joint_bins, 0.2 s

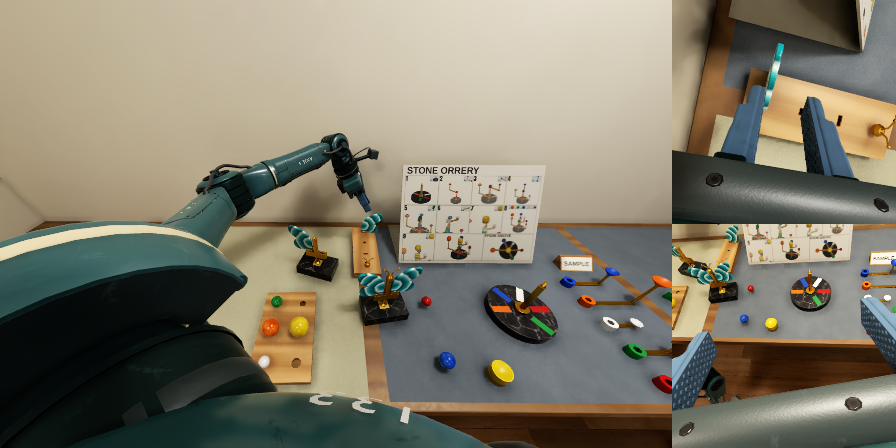R joints 75 114 -35 107 -30 80 -40, 299 -389 503, 57 65 -51, 77 -63 6, 110. L joints 69 50 -61 62 -87 74 -44, 612 353 149, 30 -38 -88, -77 -64 2, 29. Torso joints 455. Base. Head 39 39. Camera 96 54 544, 60 49 -63, 63 -77 0

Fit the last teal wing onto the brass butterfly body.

128 128 128 128 128 128 128 255 131 116 127 107 128 131 111 67 128 128 128 128 128 128
